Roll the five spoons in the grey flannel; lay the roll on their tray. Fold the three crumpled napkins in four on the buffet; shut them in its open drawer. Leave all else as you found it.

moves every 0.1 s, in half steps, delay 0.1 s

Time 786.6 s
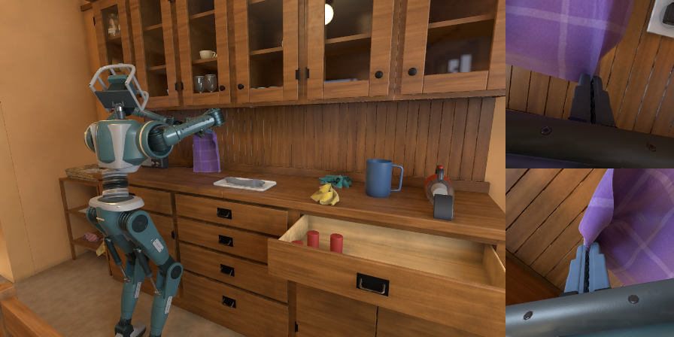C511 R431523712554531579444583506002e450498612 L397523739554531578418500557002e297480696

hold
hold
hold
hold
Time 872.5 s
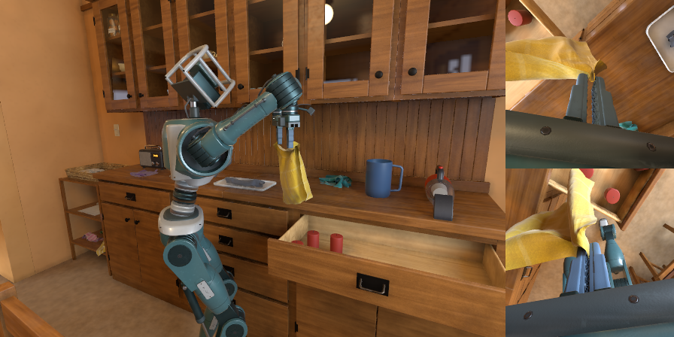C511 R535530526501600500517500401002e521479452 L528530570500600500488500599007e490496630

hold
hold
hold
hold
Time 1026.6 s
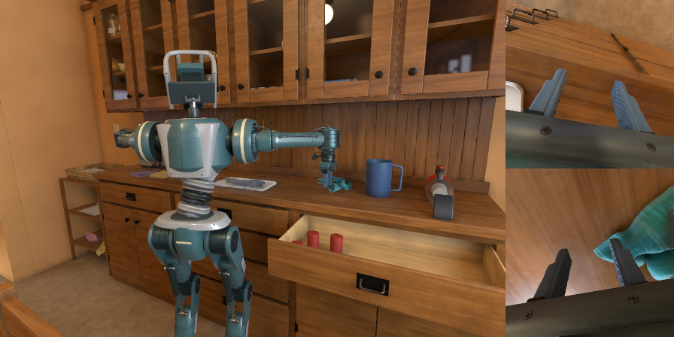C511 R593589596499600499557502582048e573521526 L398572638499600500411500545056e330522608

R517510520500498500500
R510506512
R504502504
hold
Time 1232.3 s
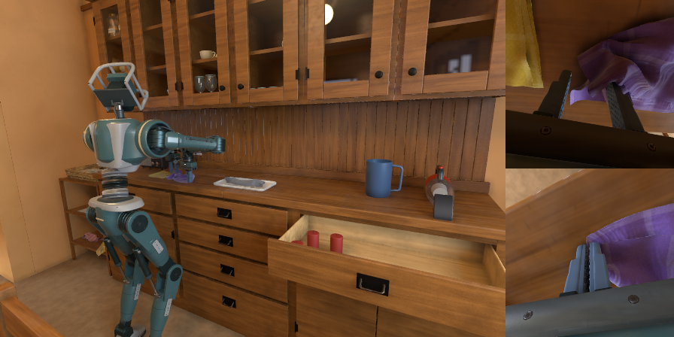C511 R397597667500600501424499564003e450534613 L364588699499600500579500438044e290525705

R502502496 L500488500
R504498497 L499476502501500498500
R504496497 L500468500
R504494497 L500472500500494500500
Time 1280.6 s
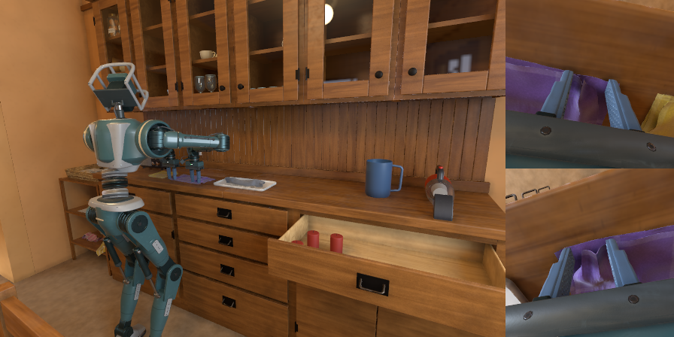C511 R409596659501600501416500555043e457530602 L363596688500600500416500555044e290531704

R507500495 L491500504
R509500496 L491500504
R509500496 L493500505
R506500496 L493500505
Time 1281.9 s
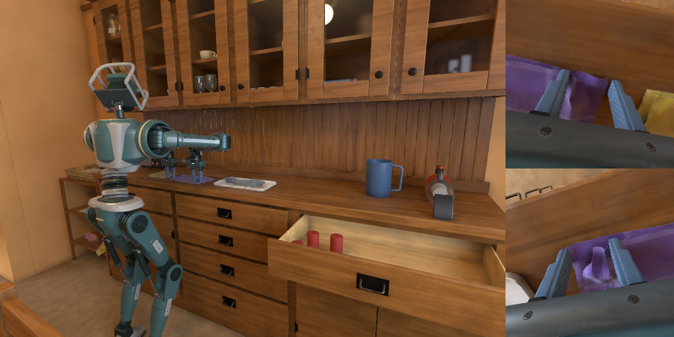C511 R411594657500600501416500555046e459529600 L361594690500600500416500555048e287530704

R490468511500500500494 L505468498500500500494e508478502
R491476513 L509474500
R490484515500500500494 L511484501500500500494
R492492512 L508492502
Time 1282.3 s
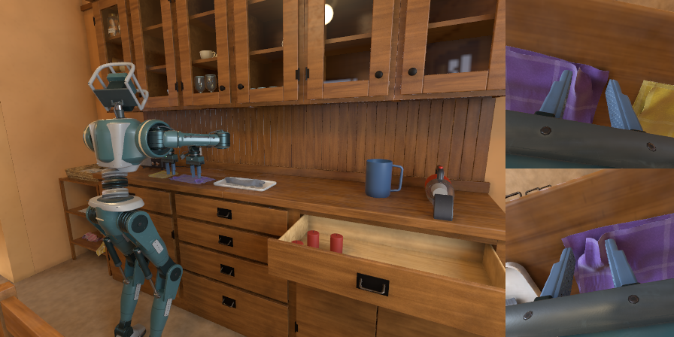C511 R409588659501600501416500555038e458526602 L362588689500600500416500555042e289526705

R494496508 L506496501
hold
L500500500
hold
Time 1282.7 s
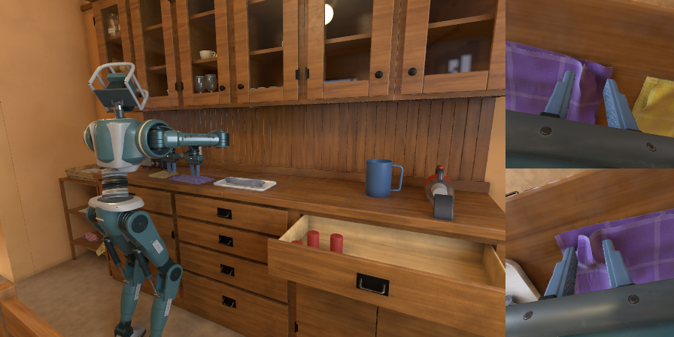C511 R408587661501600501416500555032e457526604 L363587689500600500416500555036e290526705

R500500500500500500497 L500500500500500500497
R500502500 L500500500500500500494
R499504502499500502494 L504502502500500500494
R501506503 L508506502500500500494
R502510505498500499497 L515512501500500500494
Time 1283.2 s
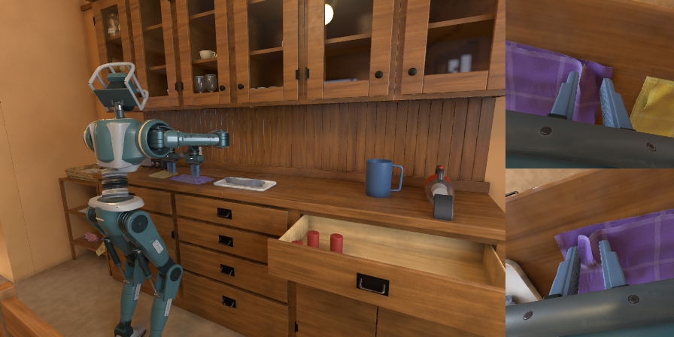C511 R408587661500600500416500555023e457526604 L364587690500600500416500555027e290526705

R501514507 L520514501502500501496
R499520506 L515520501
R501524503 L508524502
R500526500 L502526501
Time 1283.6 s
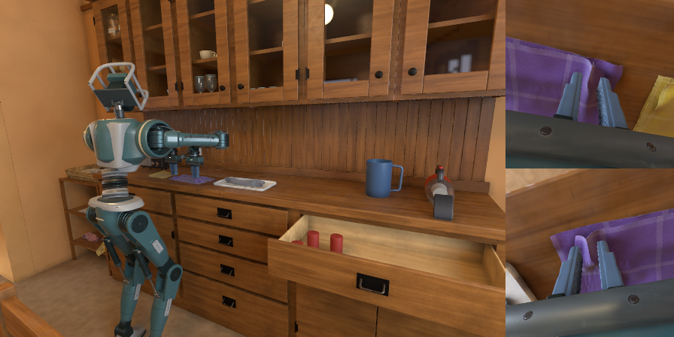C511 R408590663501600499416501555020e456527606 L367590690500600500416499555020e294528704

R500526500 L500526500
R500520500499500502500 L500520500
R500514500 L500512500
L500506500
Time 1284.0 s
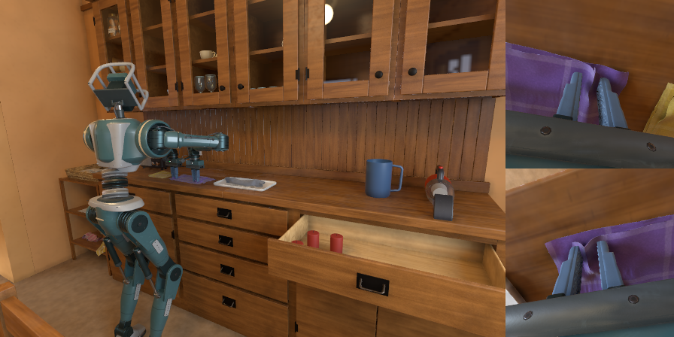C511 R408595663500600499416500555020e456530606 L367595690500600500416500555020e294530704

hold
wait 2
L500500500
R500502500503500499500 L500502500498500499500
hold
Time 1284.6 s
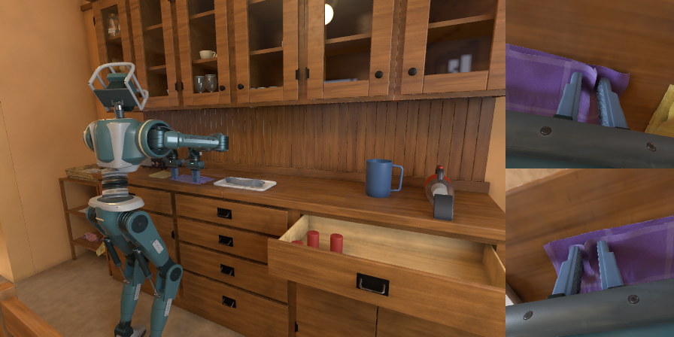C511 R408596663500600499416500555020e456530606 L367596690500600500416500555020e294531704

R500502500 L500502500
R500502500 L502502501
R500504500 L500504500
R500504500500502500505 L500504500500500500504
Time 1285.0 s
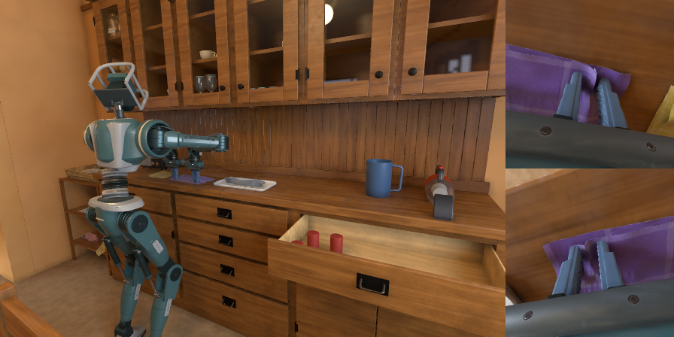C511 R408597663500600500416500555020e456531605 L367597690500600500416500555020e294531704

R501504498 L499502502
R504504497500500500506 L497502501500500500506
R505502498 L496502503
R505500498500500500505 L496504503500500500504
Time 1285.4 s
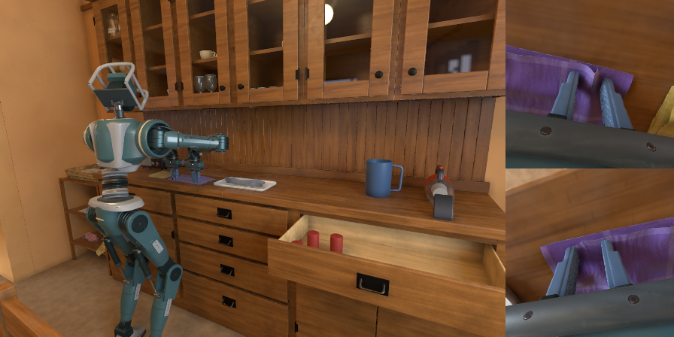C511 R408597662500600501417500555030e456531605 L367597690500600500416500555028e294531704

R506502496 L496502504
R504502496500500500505 L494502504500500500505
R504502497
R504502497500500500505 L496502503500500500504
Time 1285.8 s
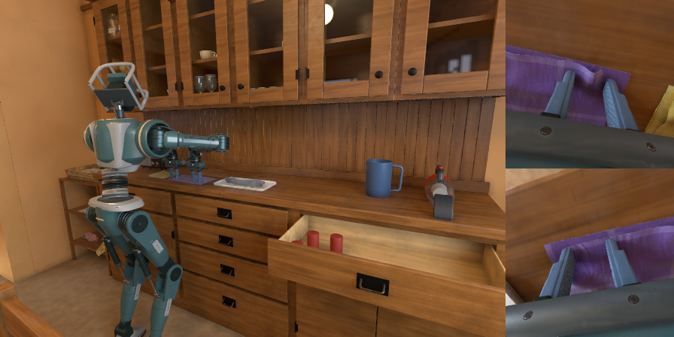C511 R410597662500600501417500555040e456531604 L366597691500600500416501555036e293531704

R506502496 L496502504
R506502496500500500505 L494502504499500502504
R506502496
L496502503
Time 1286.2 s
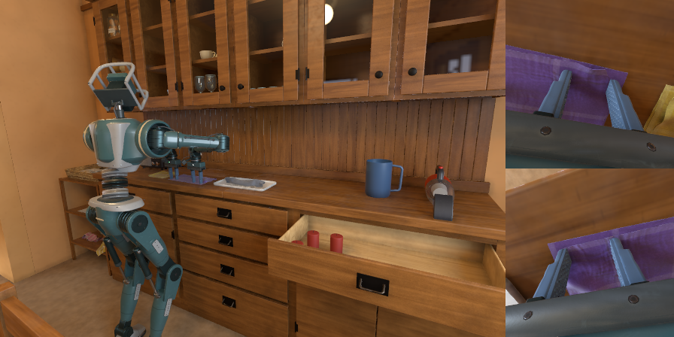C511 R410597661500600501417500555049e457531603 L365597691500600500416500555044e292531704

R504504497 L496502503
L496502503
R503502499
hold
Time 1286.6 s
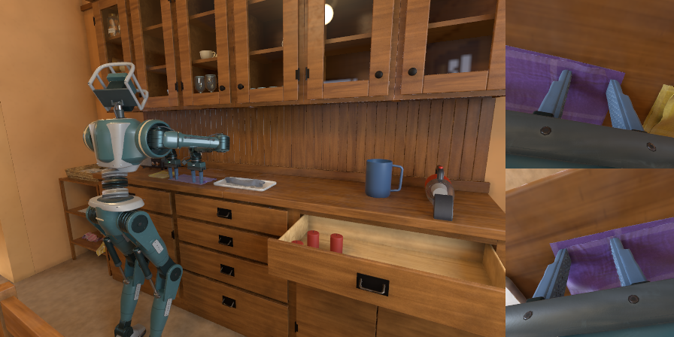C511 R411597661500600501416500555049e457531602 L365597691500600499416500555044e292531704

hold
hold
R502496501498500499497 L499498502
R502490501 L500490500
R500478500 L502476501
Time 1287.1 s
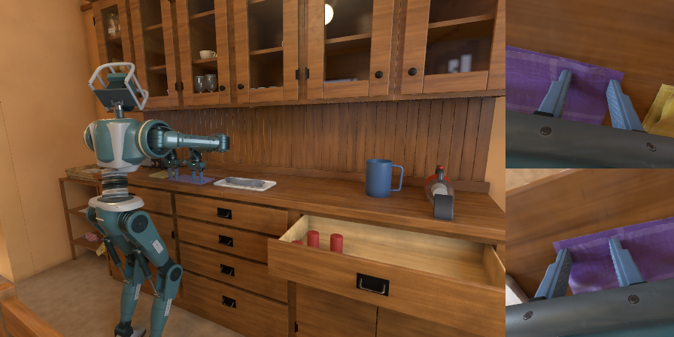C511 R411597661501600500416501555046e457530602 L365597692500600499416500555044e291531704

R498468499 L502468501501502498500
R497468501 L503468504500510500500
R496476500 L505470507500520500500
R492480498 L508470511500528500500
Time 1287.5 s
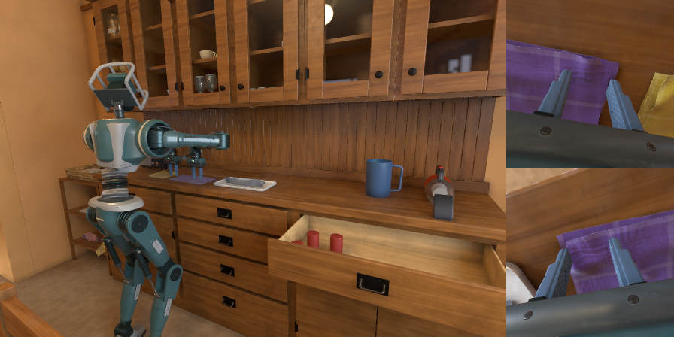C511 R411591661501600500417501555046e458528602 L365590692500600500419500559044e291529704

R490478497 L509472513500534500500
R492476498 L511470514502536501500
R492480498500500500497 L510472512502538501500
R494488499 L510480512500538500500
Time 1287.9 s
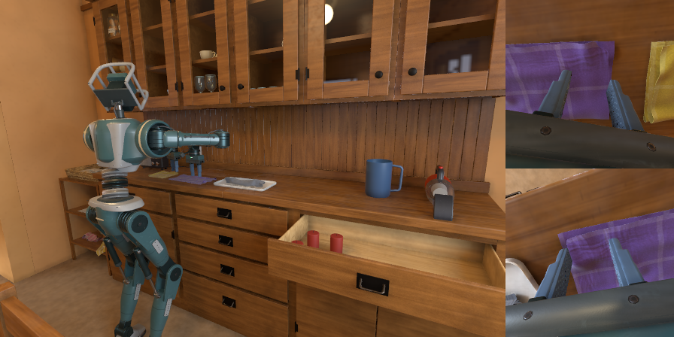C511 R409586660501600500417500555046e457526603 L367584695500600500437500578044e293525705

R493494501 L508492511501536498500
R495498502 L509496509500536500500
R495498502 L509498509500536500500
R496498500 L509496509500536500500e509490500
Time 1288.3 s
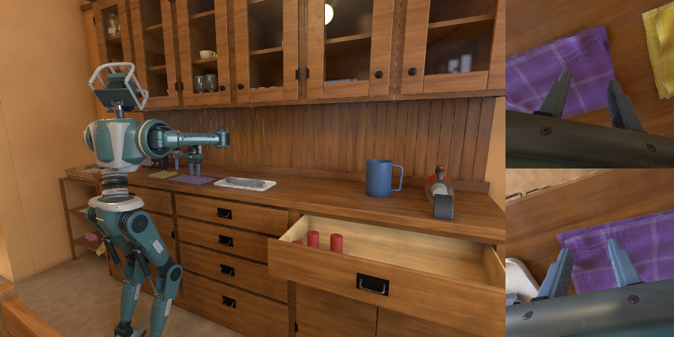C511 R408585660501600500416500555043e457525604 L369582697500600500461500592044e294524705

R496498500 L509498509500536500500
R496498500 L509496509500538500500
R495496502 L509496509500538500500
R495496502 L509496509500536500500
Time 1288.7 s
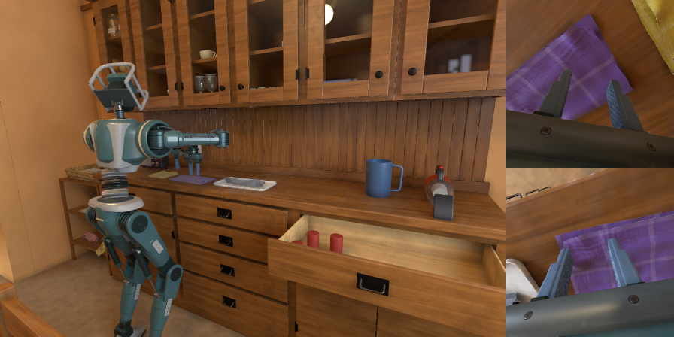C511 R407584660501600500416500555043e457525604 L371581699500600500488500599044e296523704

R495498502 L509496509501536498500
R496498500 L511496510501536498500
R496498500 L509498509502536501500
R496498500 L509498509502536501500
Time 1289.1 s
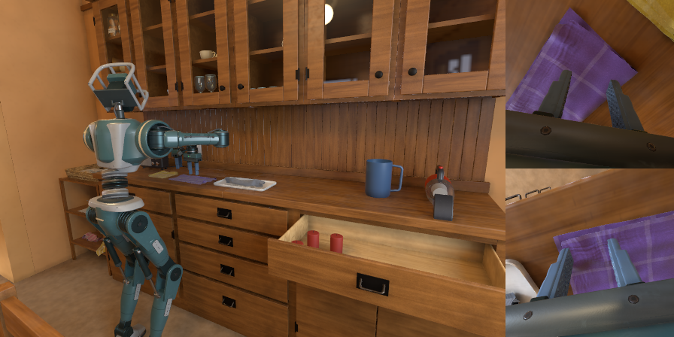C511 R406583661501600500416500555043e456525605 L373580701501600500515500599044e297523704

R495498502 L509496509500536500500
R495498502 L509496509500538500500
R496498500 L509498509500534500500e507492499
L505498507500520500500
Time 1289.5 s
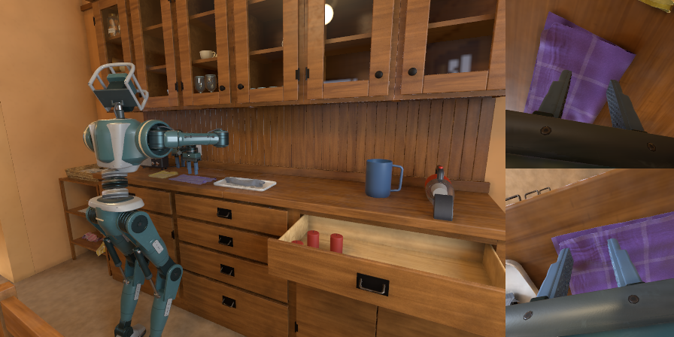C511 R405583661501600500416500555043e456525606 L375580703500600500542500591044e300523704

hold
hold
R496498503502500501500 L504498502500516500500
R493498501 L506496505500532500500
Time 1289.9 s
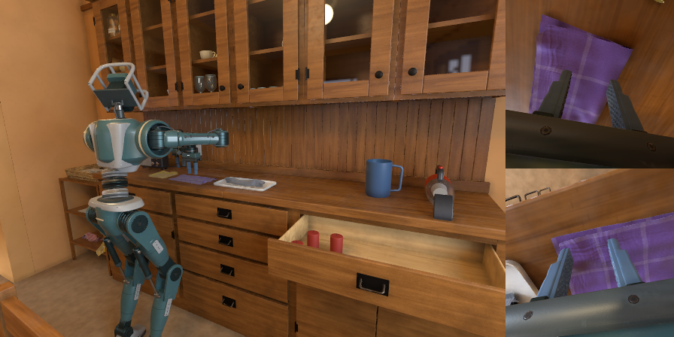C511 R404583661501600500416500555043e456525606 L376579704500600500548500588044e300522704

R493498501 L510494507500538500500
R493498501 L510496507500536500500
R492498503 L513498506502536501500
R491498504 L513502505502536501500
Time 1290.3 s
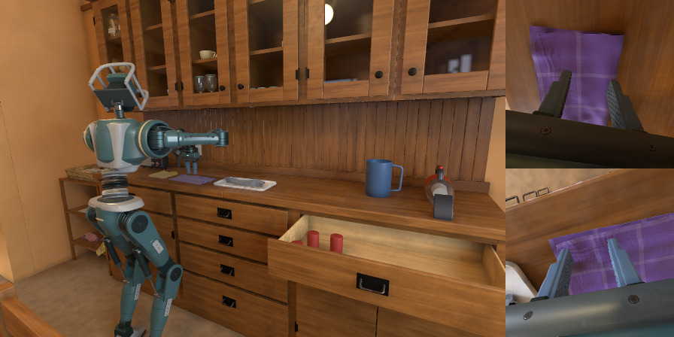C511 R403582661500600501416500555043e455525607 L378578705500600500570500571044e302522704

R491500504 L514502503500536500500
R491500504 L514502503500536500500
R489500504 L516500504500536500500
R489500504 L516502504500538500500e515496496
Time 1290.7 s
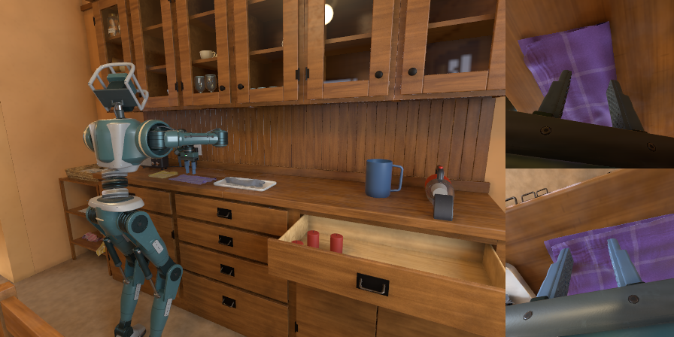C511 R401582662500600501416500555043e454525609 L381579706500600500587500549044e305522703

R489500504 L516502504500538500500e515492496
R489500504 L516502504501536498500
R488500505 L517500502501536498500
R488500505 L514500503500536500500
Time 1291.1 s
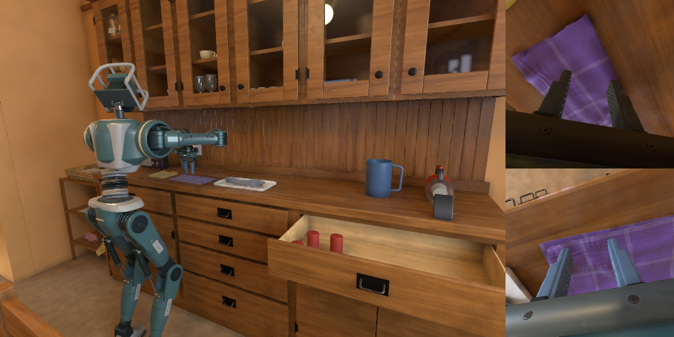C511 R398582663500600501416500555043e453525611 L384579707500600500597500523044e309521702

R489500504 L514500503500536500500
R491500504 L517502502500536500500
R491500504 L516502504500536500500
R488500505 L516502504500536500500
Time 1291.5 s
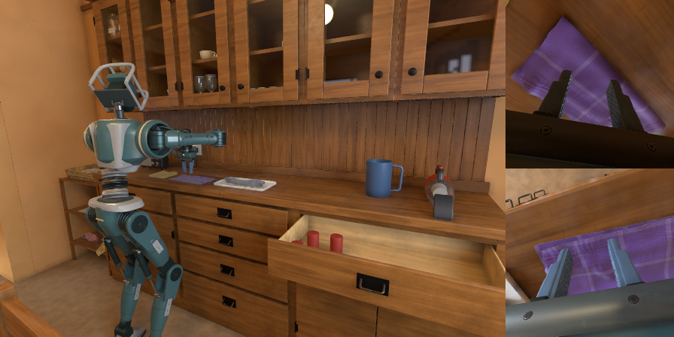C511 R396582664500600501416500555043e452525613 L388579707500600500600500496044e312522701

R488500505 L516502504500538500500
R488500505 L517502502503536499500
R484500510 L525502495503536499500
R477500515 L534504486500534500500
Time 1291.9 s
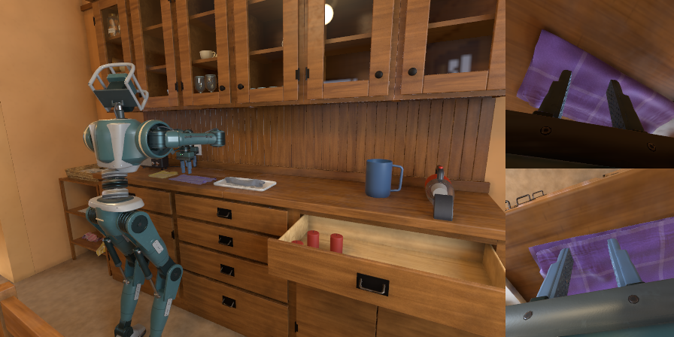C511 R393582665500600501416500555043e450525615 L392580708500600501595500469044e316522700

R474500516499500502500 L536506482500530500500e537498485
R477500515 L533506483500528500500e532498485
R483500512 L524502488500520500500e521498488
R489502508 L516502490500512500500
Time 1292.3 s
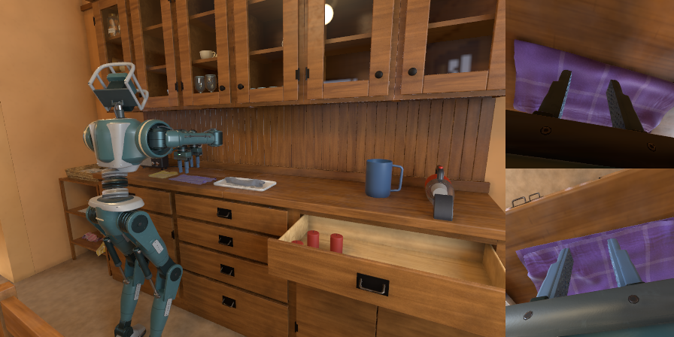C511 R388582669500600500416499555043e447525620 L399581704500600500585500448044e323522697

R494500504
L503500499
hold
hold
R501502503504500497500 L501504498
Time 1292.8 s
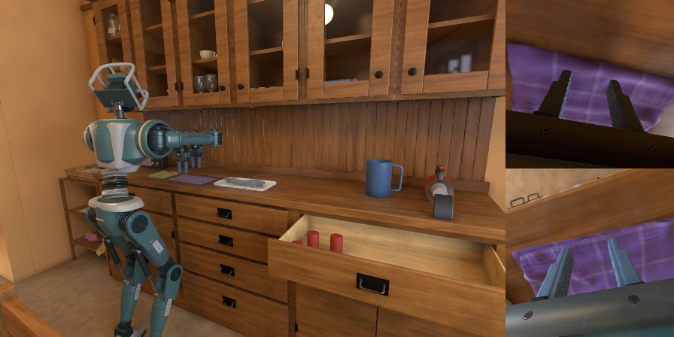C511 R387582669500600501416499555043e445525621 L400581703500600500584500445044e326522696

R501506507507500495500 L504510496
R499512511514500489500 L510518489
R499518515521500486500 L513524487
R499520515521500486500 L515528488
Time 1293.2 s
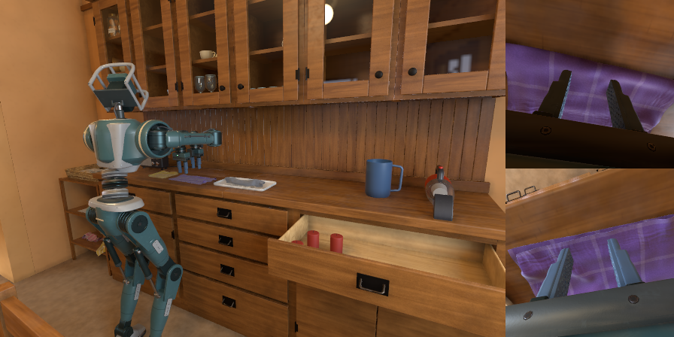C511 R387584671504600506416500555043e445525622 L401583702500600500584500445044e327524695

R500524513517500488500 L512530490498502499500
R501528507510500494500 L506532492
R499530502 L503530499500500500500
R500524500 L502524501
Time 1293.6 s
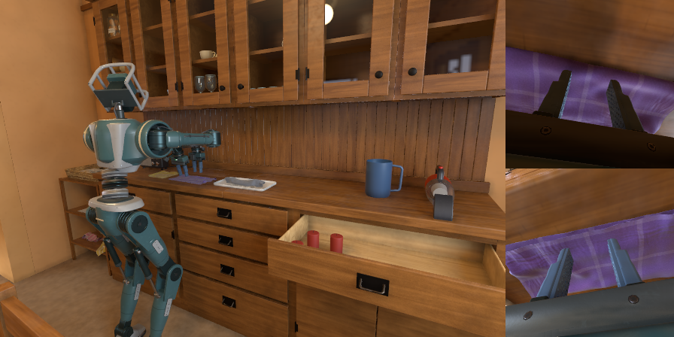C511 R387589673512598518416500555043e443527623 L404589700500600499583500445044e329527693

R500516500 L500516500
R500508500
L500502500
hold
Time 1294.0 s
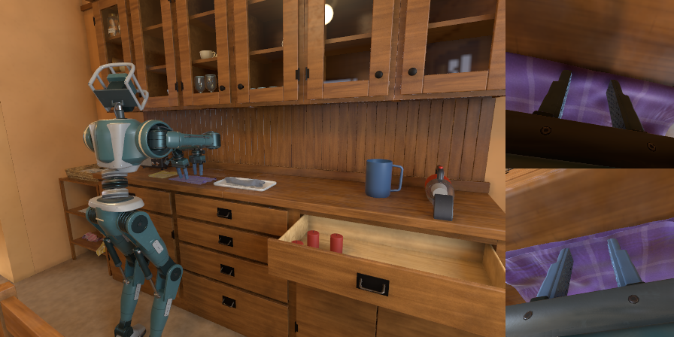C511 R387593673512598518416500555043e443529623 L404593700500600500583500445044e330529693

hold
R500502500 L500502500
R500506500 L500506500
R500512500 L500512500
R500514500 L500514500
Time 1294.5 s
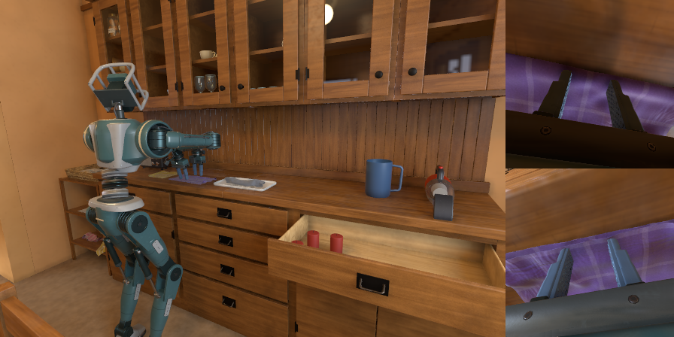C511 R387593673512598518416500555043e443529623 L404594700500600500583500445044e330530693

R500512500 L499512502
R500508500 L499508502
hold
R500502500
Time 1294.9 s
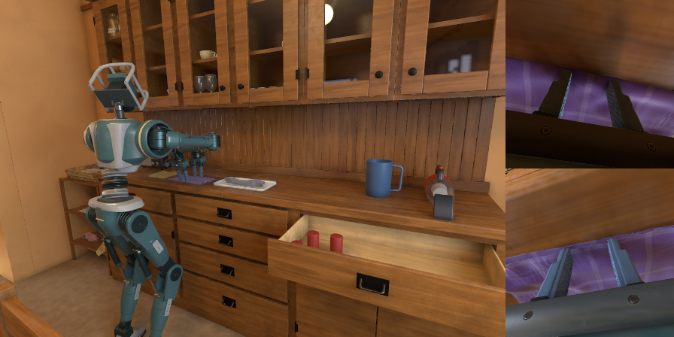C511 R387596673512598518416500555043e443530623 L404596700500600500583500445044e330531692

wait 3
R502502501 L500502500
R502504501 L500504500
R502506501 L500506500
R500506500 L500506500
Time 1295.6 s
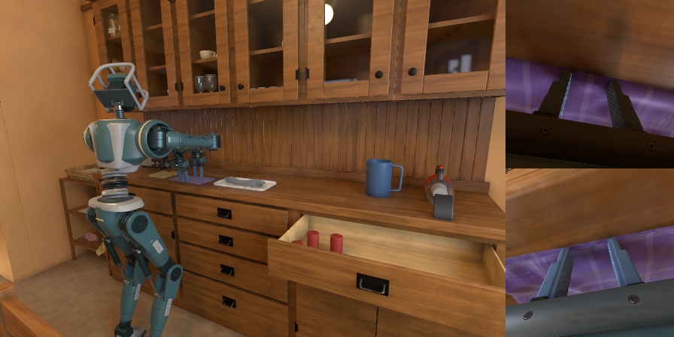C511 R387596673512598518416500555043e443531623 L404597700500600500583500445044e330531692

R500506500 L500506500
R500506500500502500494 L500506500501500498493
L500508500
R501506503500500500500 L500508500500500500500
